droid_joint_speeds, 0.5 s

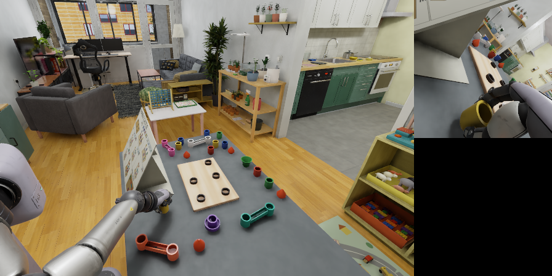R joints 95 65 68 124 -133 -33 47, 481 -93 43, 17 12 -98, 81 55 21, 28, tips 12 17 104, 20 57 105, 5 58 105, -8 33 50. Torso joints 723. Base. Camera 396 -637 636, 39 78 -49, 90 -44 0

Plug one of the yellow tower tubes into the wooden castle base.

[0.01, -0.55, 0.13, -0.84, 0.18, -0.16, 0.21, 0.84, 0.002, 0.010, -0.006, -0.002, -0.007, -0.003, 0.000, -0.005, -0.002, 0.000, 0.004, -0.004, -0.002, 0.000, 0.000, 0.000]
